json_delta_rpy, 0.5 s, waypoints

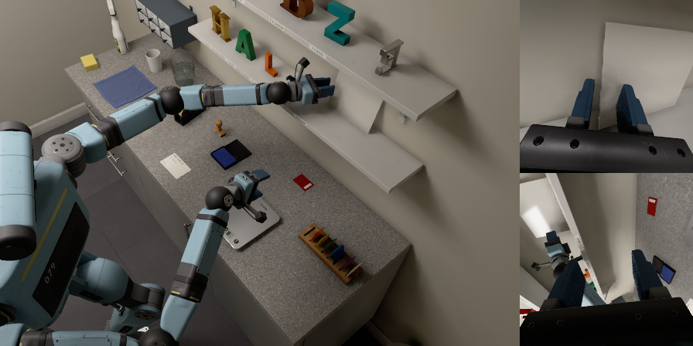R 650 277 374, 56 72 -42, -28 -31 -91, 60. L 843 648 457, 93 35 -6, 35 -94 0, 31. Camera 741 -524 1417, -7 63 -78, 99 11 0

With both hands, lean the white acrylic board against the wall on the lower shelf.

{"right": {"position": {"x": -0.3, "y": 0.2, "z": 0.5}}, "left": {"position": {"x": -81.2, "y": -50.0, "z": 12.7}, "rotation": {"roll": -2.0, "pitch": 6.1, "yaw": 0.0}, "grip": 0.59}}
